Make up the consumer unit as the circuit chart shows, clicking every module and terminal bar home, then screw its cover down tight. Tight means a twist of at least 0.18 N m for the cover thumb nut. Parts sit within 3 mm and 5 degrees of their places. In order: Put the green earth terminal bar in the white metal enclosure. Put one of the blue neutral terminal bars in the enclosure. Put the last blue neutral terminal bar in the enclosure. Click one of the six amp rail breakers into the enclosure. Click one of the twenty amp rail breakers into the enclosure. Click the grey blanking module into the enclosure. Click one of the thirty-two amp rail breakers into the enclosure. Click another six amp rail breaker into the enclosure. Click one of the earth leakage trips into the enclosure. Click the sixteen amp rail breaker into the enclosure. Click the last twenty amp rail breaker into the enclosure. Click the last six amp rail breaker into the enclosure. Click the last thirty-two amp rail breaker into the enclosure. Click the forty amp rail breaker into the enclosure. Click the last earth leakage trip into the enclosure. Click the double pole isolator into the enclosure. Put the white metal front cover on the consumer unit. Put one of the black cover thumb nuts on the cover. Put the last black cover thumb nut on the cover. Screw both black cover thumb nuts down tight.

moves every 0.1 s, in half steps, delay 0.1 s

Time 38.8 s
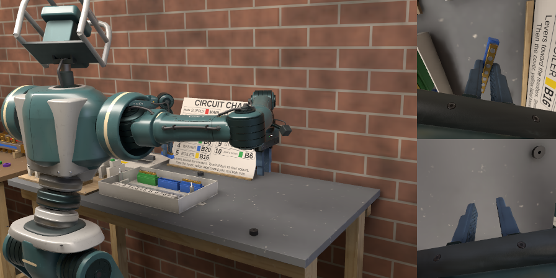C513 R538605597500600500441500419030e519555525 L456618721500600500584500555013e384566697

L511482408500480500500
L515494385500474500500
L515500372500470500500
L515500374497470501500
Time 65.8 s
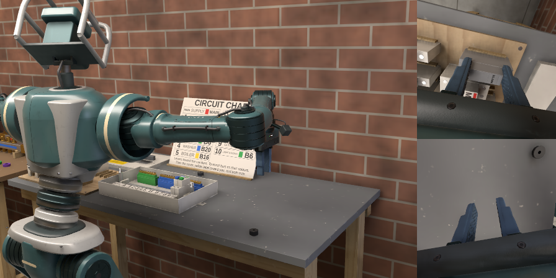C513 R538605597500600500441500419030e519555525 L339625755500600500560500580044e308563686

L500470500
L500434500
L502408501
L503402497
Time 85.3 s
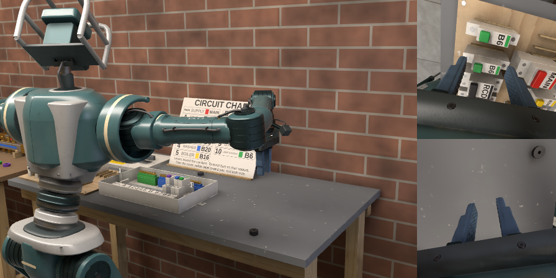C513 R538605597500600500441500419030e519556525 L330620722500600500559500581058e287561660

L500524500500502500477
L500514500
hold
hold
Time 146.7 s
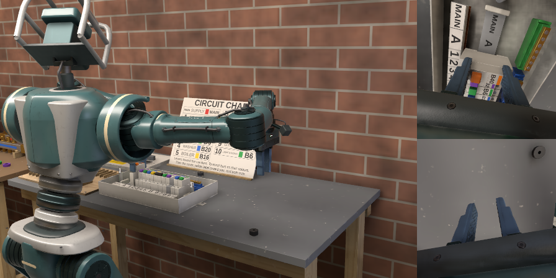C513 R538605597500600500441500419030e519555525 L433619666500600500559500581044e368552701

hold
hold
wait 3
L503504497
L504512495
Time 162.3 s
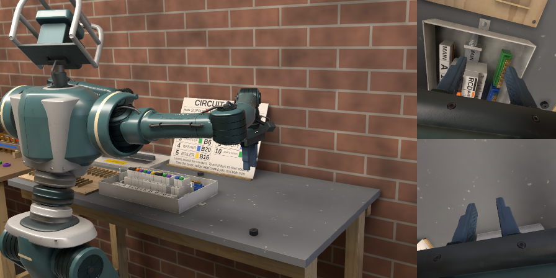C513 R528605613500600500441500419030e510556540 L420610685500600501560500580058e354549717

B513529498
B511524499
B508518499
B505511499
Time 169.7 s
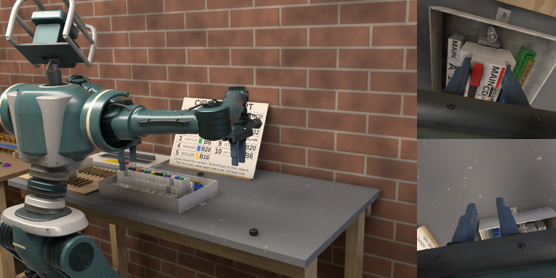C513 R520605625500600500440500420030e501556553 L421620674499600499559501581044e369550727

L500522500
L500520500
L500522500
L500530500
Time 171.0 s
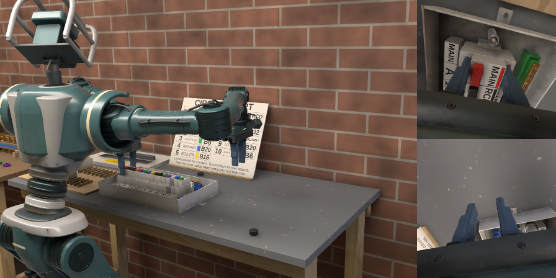C513 R521606625500600500440500420030e501556553 L421624674500600500559500581044e370553727

hold
L500498500500500500500
hold
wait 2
L500500500500500500514
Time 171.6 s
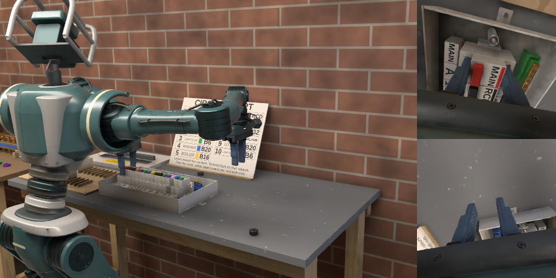C513 R520605625500600500440500420030e501556553 L421624674500600500559500581044e370553726

hold
L499498502
hold
hold
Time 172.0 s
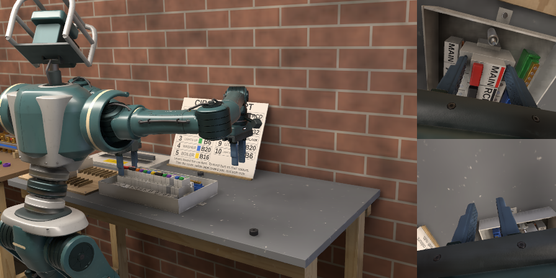C513 R520605625500600500440500420030e501555553 L421624674500600500559500581058e370553727

hold
L500498500
L499476502497500501500
L499450510
L496448537500500500500
L491460569500500500476
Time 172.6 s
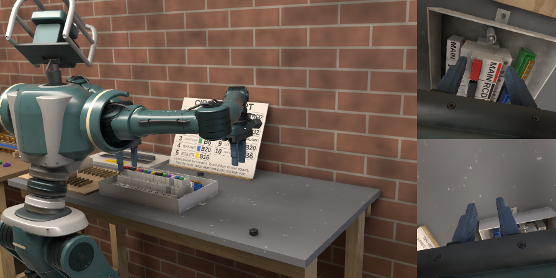C513 R520605625500600500440500420030e501556553 L421619675499600499559501581058e368550727

L486478599
L483492621500498500500
L479500631
L479502632
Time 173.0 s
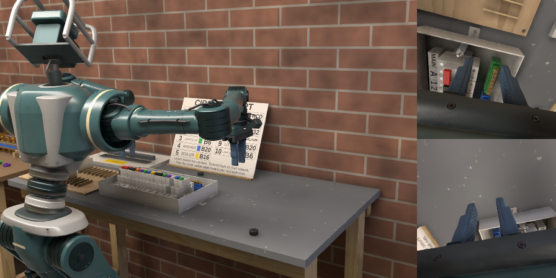C513 R520605625500600500440500420030e501556553 L419613691499600499559501581041e354549731

L480502635502498501500
L481502631
L481500631
L481500633e477504500
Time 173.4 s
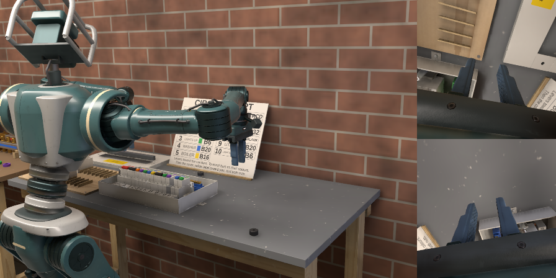C513 R520605625500600500440500420030e501556553 L415613722500600499558501582034e341552733

L481500633e487502500
L481500631503498499500e502504501
L480502629e516504502
L481504627e529512502
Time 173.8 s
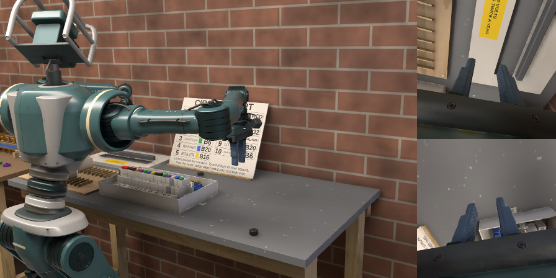C513 R520605625500600500440500420030e501556553 L411613750500600499557501582034e338553733

L487510608502500501500e538516501
L488518587e540514499
L493534555
L498546529
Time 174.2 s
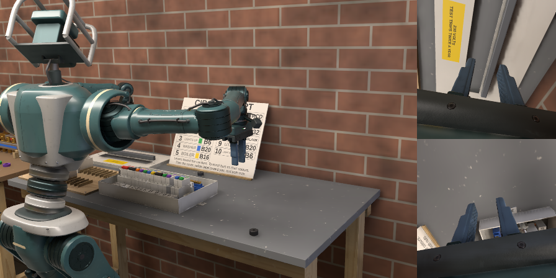C513 R520605625500600500440500420030e501555553 L408614772500600499556501583034e345555733

L502536511
L503516503
hold
hold
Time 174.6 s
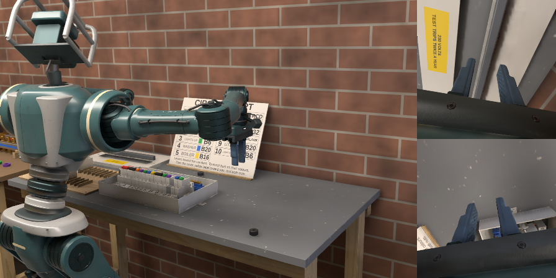C513 R520605625500600500440500420030e501556553 L408622778500600500557500582034e348559733

hold
hold
Re500490500 L504514499
L509530499
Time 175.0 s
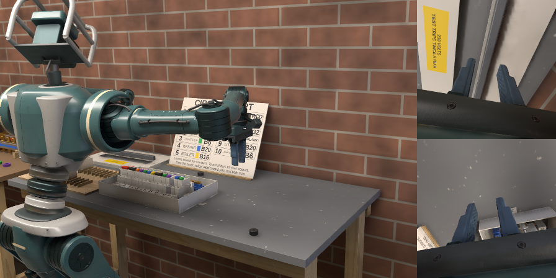C513 R520605625500600500440500420030e501556553 L408622778500600500556500583034e348559733

L507542498
L503542497
L500532500
L500522500
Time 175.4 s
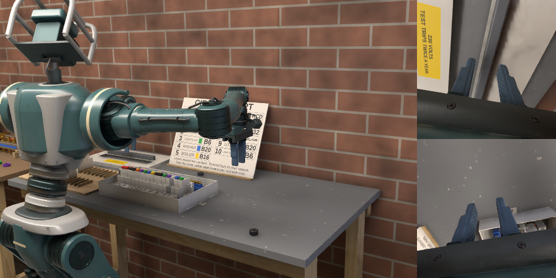C513 R520606625500600500440500420030e501555553 L409630777500600500557500582034e350562733

L500512500
hold
hold
L500498500500500500474
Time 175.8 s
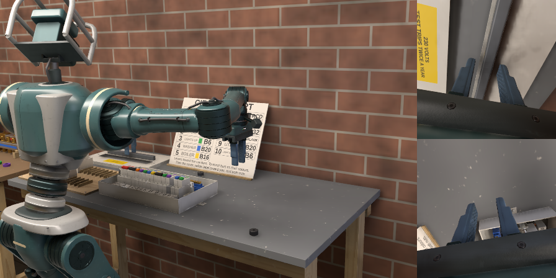C513 R520605625500600500440500420030e501555553 L409632778500600500556500583034e351563732

hold
hold
hold
hold
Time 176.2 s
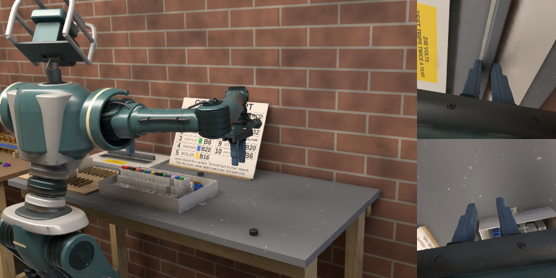C513 R520605625500600500440500420030e501555553 L409632778500600500556500583016e351563732

hold
L500494500
L500464500
L500428500
L503398499
L499388496
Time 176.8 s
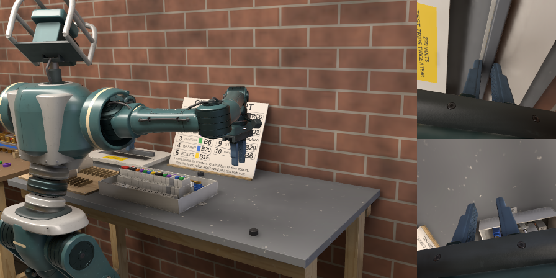C513 R520605625500600500440500420030e501555553 L409625778500600500556500583016e349560733

L491402484
L478428467
L461458442
L451476421
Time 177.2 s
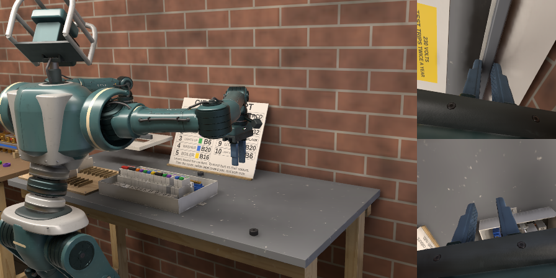C513 R521606625500600500440500420030e501555553 L407606774500600501556500583016e344551733

L463490406498500499500
L487496398e450488493
L516498395
L533498393
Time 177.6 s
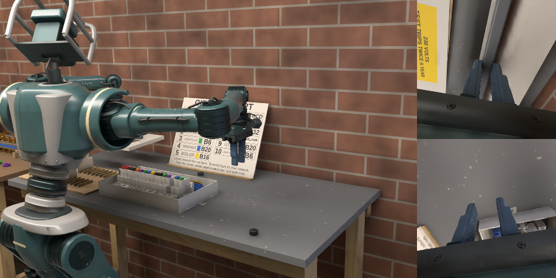C513 R520605625500600500440500420030e501554553 L399604756500600501556499583016e328549732

L545498395498502499500
L551498397
L558498402
L562498403500502500500
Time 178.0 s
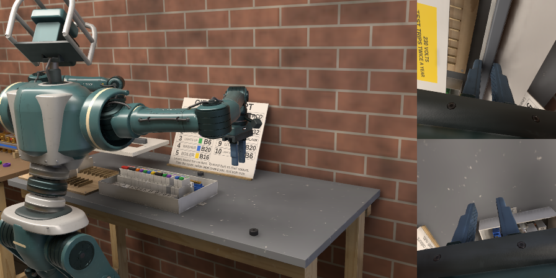C513 R520605625500600500440500420030e501554553 L407604734500600500556500583016e332547732

L564498404e575486497
L561498405498504499500e579484492
L561496405e581488488
L561498405e584492483
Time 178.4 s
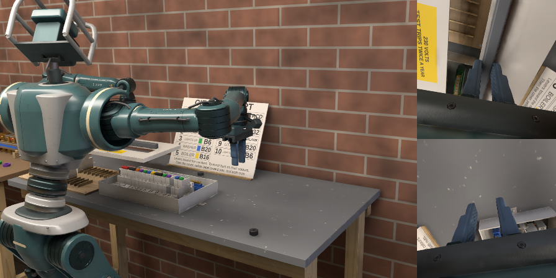C513 R520605625500600500440500420030e501554553 L420604713500600501557500582016e347545732

L564498404e589490476
L561496405
L561496405
L560498407
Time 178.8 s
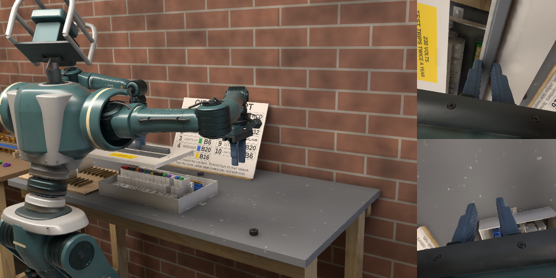C513 R520605625500600500440500420030e501555553 L433604693500600500558500582016e366543727

L560498407498502499500
L560496407
L553500417500502500500
L543510432
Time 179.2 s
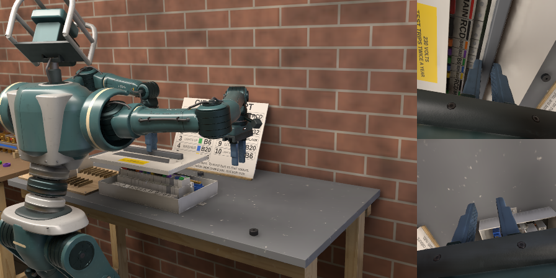C513 R520605625500600500440500420030e501555553 L446605673500600500558500581016e385543717

L528526457
L514538477
L505528493
L501510498
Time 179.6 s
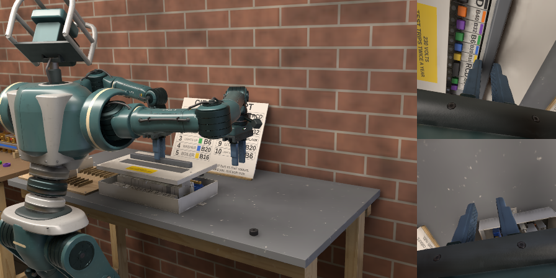C513 R520606625500600500440500420030e501555553 L452610663500600500559500581016e394546709

hold
hold
L499504502
L499512504
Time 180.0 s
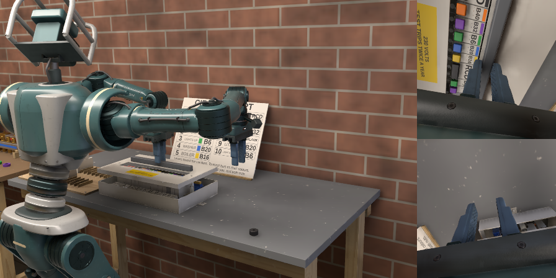C513 R520605625500600500440500420030e501555553 L453612662500600500559500581016e394547709

L497516501
L498514499
L498512499
L500510500
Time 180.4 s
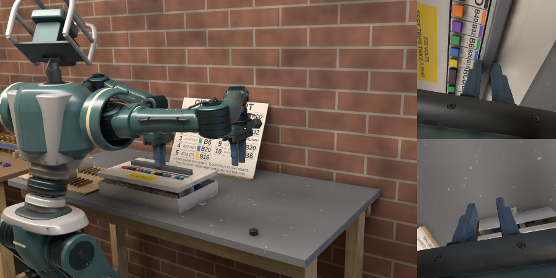C513 R520605625500600500440500420030e501555553 L452615663500600500559500581016e394548709

L500508500
L500506500
L500508500
L500508500499500502500
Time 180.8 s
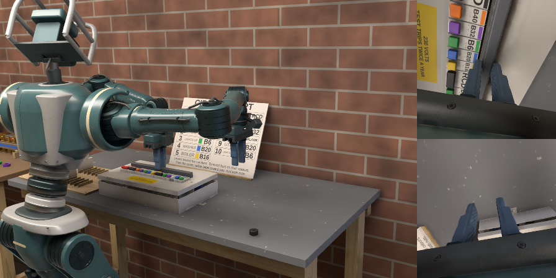C513 R520605625500600500440500420030e501555553 L452618663500600500559500581016e395550709

hold
hold
hold
L498500499500500500510
hold
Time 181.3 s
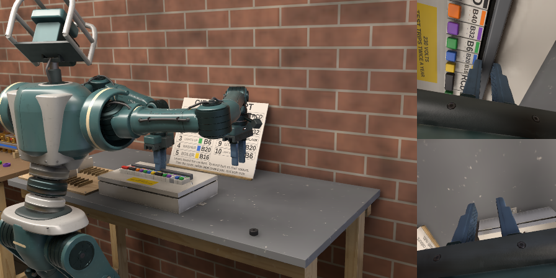C513 R520606625500600500440500420030e501555553 L452619663499600500559501581016e395551709

hold
L500500500
hold
hold
R492502516500500500512
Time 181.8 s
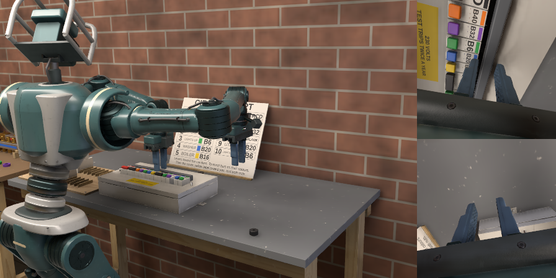C513 R520605625500600500440500420030e501555553 L452619663499600500559501581026e395550709

R481506548
R468510584 L496488505
R458510606 L488464511
R452512617 L467454529
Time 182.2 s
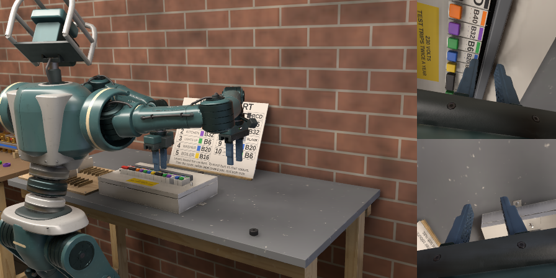C513 R517607634500600499440500420042e504551561 L452618663499600500559501581026e395550709

R452514619e517470614 L436466554
R450514622e508472622 L412480575
R451512621 L402488584
R451512621 L398492585500500500500
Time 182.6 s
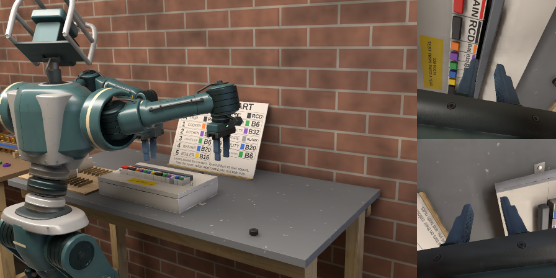C513 R507609659500600499440499420042e508545586 L440611673499600500559500581026e382545719

R453514621 L395496586e372492550
R454512619502498501500 L397496589
R454512618 L397494589
R458514606 L395494588
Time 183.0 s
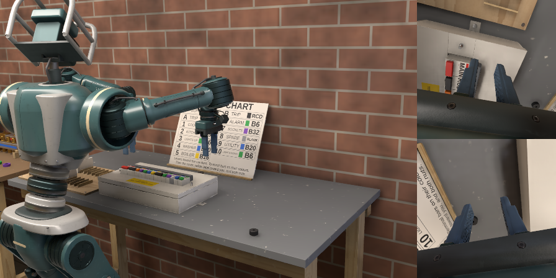C513 R497612685500600499440499420042e504545613 L419609692500600500559500581026e355544730

R464516591 L394496590
R474528569e462516567 L395496588e360510487
R483552549e469528551 L395494586
R492566529e480534531 L395492586
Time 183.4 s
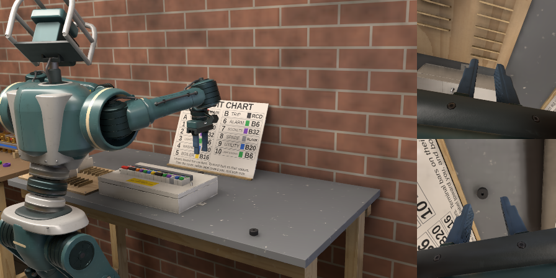C513 R489616705500600499441499419042e495549632 L397608710500600500559500581026e324546731

R498566512 L395494586
R501546503 L397494587
R500522500 L395494588
R500504500 L397494587
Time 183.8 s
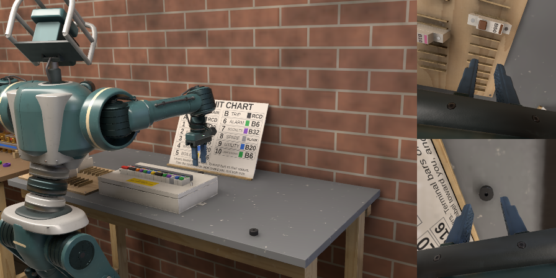C513 R488629709500600499441499419042e492555637 L375607729500600499559500581026e300551722

L395494586
L407496577
L422496564
L449496543
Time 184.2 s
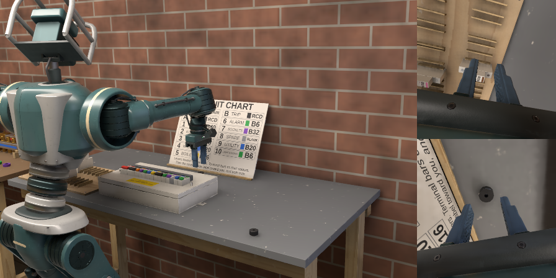C513 R488630709500600500441500419042e492556637 L354605746501600499559500581026e286555713

L476498519
L496500505
hold
hold
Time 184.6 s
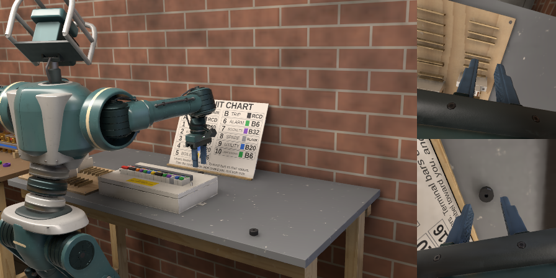C513 R488630709500600500441500419042e492556637 L347605752500600500559500581026e284556711

hold
R500512500
R500526500
R498534499
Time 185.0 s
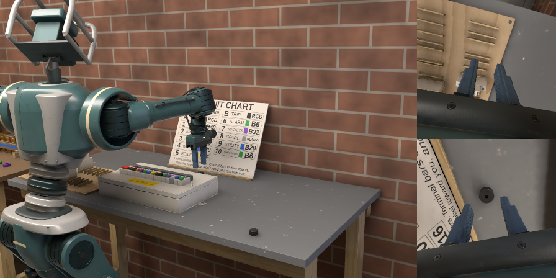C513 R488631709500600500441500419042e492556637 L347605752500600500559500581026e284556711

R498534499
R498528499
R500518500502500501474
R500510500
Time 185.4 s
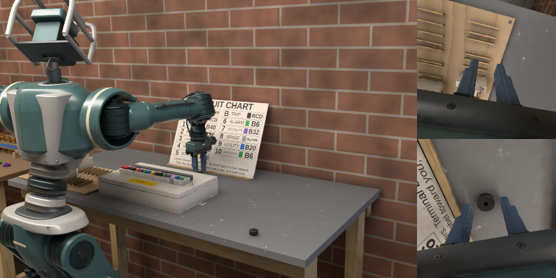C513 R488637709500600500441500419042e491560638 L347605752500600500559500581026e284556711

hold
hold
hold
hold
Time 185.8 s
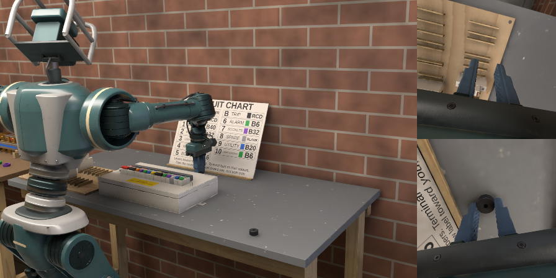C513 R488639709500600500441500419024e491561638 L347605752500600500559500581026e284556711

R500494500
R502466501
R502432501
R500406500
R497398497498500499500
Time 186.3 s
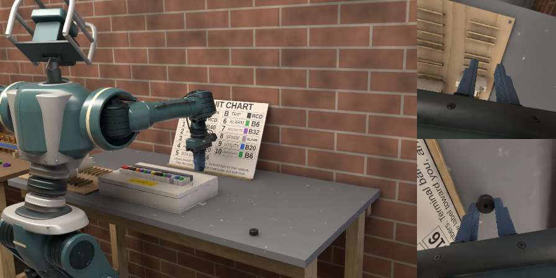C513 R488632709500600501441500419024e492557637 L347605752500600500559500581026e284556711

R489412494
R474436489
R443462480
R416480468e502470488
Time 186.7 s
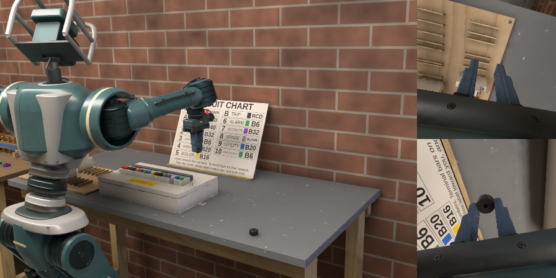C513 R485613708500600500441500419024e493547634 L347605752500600500559500581026e284556711

R396494459e499470491
R386498456
R384500455
R384502455
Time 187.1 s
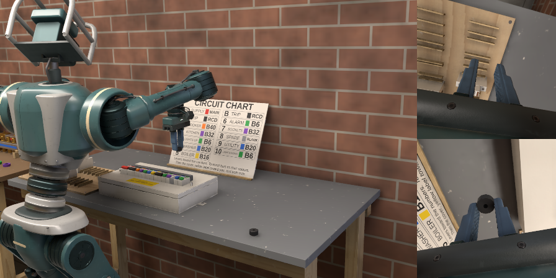C513 R468611701501600500441501419024e493541633 L347605752500600500559500581026e284556711

R382502454
R382500456
R384500457
R388502456
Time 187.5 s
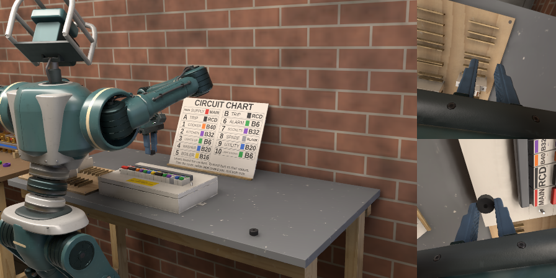C513 R440611691500600500441501419024e488538637 L347605752500600500559500581026e284556711

R399506460e454488539
R414514468e455492537
R444528478e467504529
R470538487
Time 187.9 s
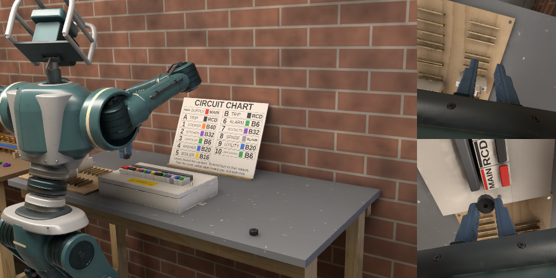C513 R418612683500600501441501419024e479536645 L347605752500600500559500581026e284556711

R489526496
hold
hold
R502500501
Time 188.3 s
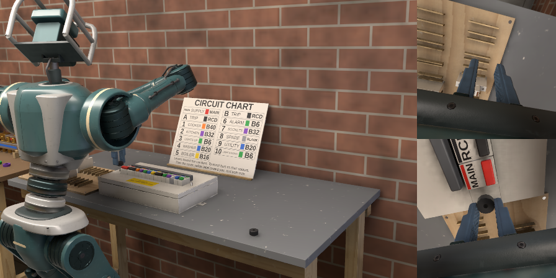C513 R414617681500600500441500419024e476538648 L347605752500600500559500581026e284557711

hold
hold
hold
R502500501
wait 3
R497504501
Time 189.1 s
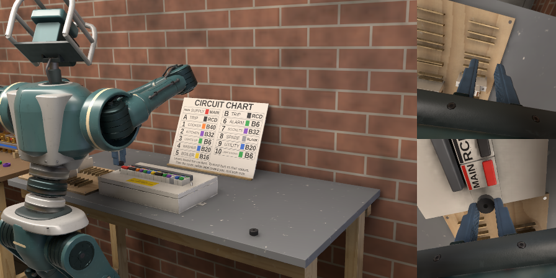C513 R415617682500600500441500419024e476538648 L347605752500600500559500581026e284557711

R496506501
R496508501
R498508499
R500508500
